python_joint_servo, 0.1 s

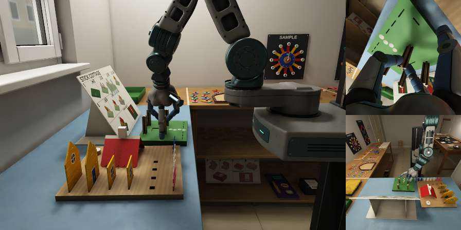R joints -9 14 19 138 27 18 -15, 484 -150 92, 1 -44 -90, 100 0 1, 9, tips 0 -14 156, 97 0 156, 0 15 157, -97 0 156. Torso joints 580. Base. Camera 376 774 382, 8 -95 -29, -100 -8 -1
arm.servo_j([-0.149, 0.243, 0.334, 2.404, 0.480, 0.308, -0.263])
arm.gripper.move(0.009)
arm.move_thumb(0.000, -0.014, 0.156)
arm.move_index(0.097, 0.000, 0.156)
arm.move_middle(0.000, 0.015, 0.157)
arm.move_ring(-0.097, 0.000, 0.156)
torso.move(0.580)
base.move(0.000, 0.000, 0.000)

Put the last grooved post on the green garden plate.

arm.servo_j([-0.148, 0.243, 0.331, 2.403, 0.479, 0.313, -0.265])
arm.gripper.move(0.000)
arm.move_thumb(0.000, -0.005, 0.152)
arm.move_index(0.098, 0.000, 0.155)
arm.move_middle(0.000, 0.000, 0.149)
arm.move_ring(-0.097, 0.000, 0.155)
